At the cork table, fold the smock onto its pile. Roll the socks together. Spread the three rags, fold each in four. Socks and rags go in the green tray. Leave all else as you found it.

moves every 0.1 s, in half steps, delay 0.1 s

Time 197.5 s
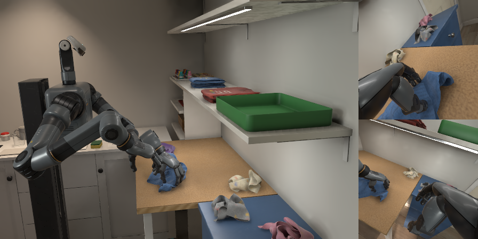C512 R461606534495594534599500515055t517511623i527582625m506582625r484583621e359597530 L482650603500600500407500537047t517485623i526421625m506421625r485421621e419607694

hold
hold
L500500500
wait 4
Lt500501500
Lt500495500i500504500m500504500r500505500
L500498502i500505500m500505500
L500496502i500505500m500505500r500505500
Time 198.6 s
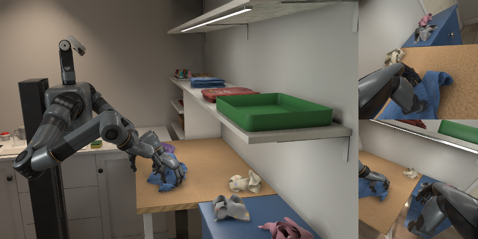C512 R461606534495594534599500515055t517511623i527582625m506582625r484583621e359597530 L482651603500600500407500537044t517484623i526423625m506423625r485423621e419607694

L500494502t500496500i500505500m500505500r500505500
Lt500496500i500505500m500505500r500505500
L500498500t500496500i500505500m500505500r500505500
Lt500496500i500505500m500505500r500505500
Lt500496500i500505500m500505500r500505500
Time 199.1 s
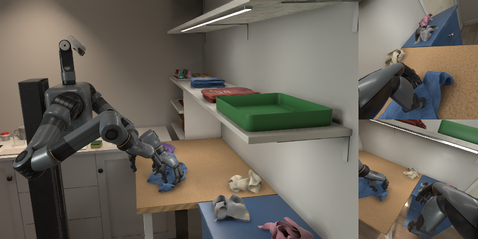C512 R461606534495594534599500515055t517511623i527582625m506582625r484583621e359597530 L482650603500600500407500537030t517478624i526431625m506431625r485431621e419607694

Lt500496500i500505500m500505500r500505500
Lt500496500i499505500m500505500r500505500
Lt500496500i499505500m500505500r500505500
Lt500496500i499506500m500505500r500505500
Lt500495500i499506500m500505500r500505500
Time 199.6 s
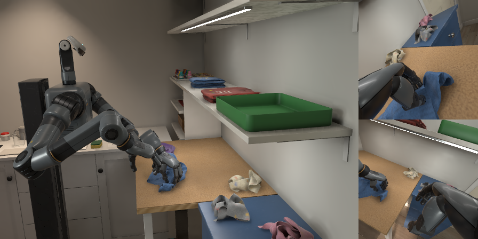C512 R461606534495594534599500515055t517511623i527582625m506582625r484583621e359597530 L482650603500600500407500537019t517473624i525438625m506438625r486438621e419607694

Lt500495500i499506500m500505500r500506500
Lt500495500i499506500m500505500r501506500
Lt500495500i499506500m500505500r501506500
Lt500495500i499507499m500505500r501506500
Lt500494500i499507499m500506500r501506500
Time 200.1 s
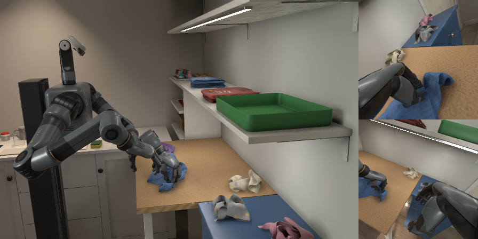C512 R461606534495594534599500515055t517511623i527582625m506582625r484583621e359597530 L482650603500600500407500537003t517466624i524447626m506446625r487447621e419607694

Lt500493499m500506499
Lm500503499
Lt502480494i499511496m500506497
Lt504469488i499517493m500509495
Lt505464483i498521490m500511493
Lm500512494
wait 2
L500492502
